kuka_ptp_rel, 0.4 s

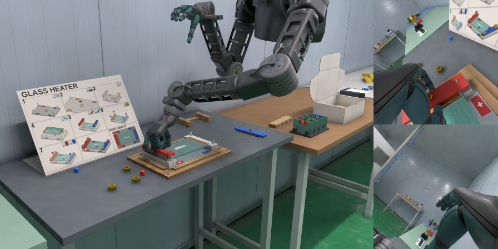R joints 10 6 -27 141 28 -64 -6, 419 42 449, 46 54 -70, 44 54 71, 96, tips 15 -12 123, 21 106 124, 4 106 125, -13 107 122. L joints 38 36 -67 88 13 -74 86, 560 225 46, -3 2 -100, -87 -50 1, 18, tips 17 -23 107, 18 -68 108, 6 -45 63, -10 -43 55. Torso joints 527. Base. Camera 746 1420 546, -22 -92 -31, -97 24 0

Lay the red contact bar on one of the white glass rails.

R: PTP_REL {A1 0.07, A2 0.00, A3 0.04, A4 -0.06, A5 0.06, A6 0.01, A7 -0.03}
L: PTP_REL {A1 0.24, A2 -0.31, A3 0.11, A4 -0.75, A5 0.12, A6 0.34, A7 -0.32}
L: GRIP(3.1)
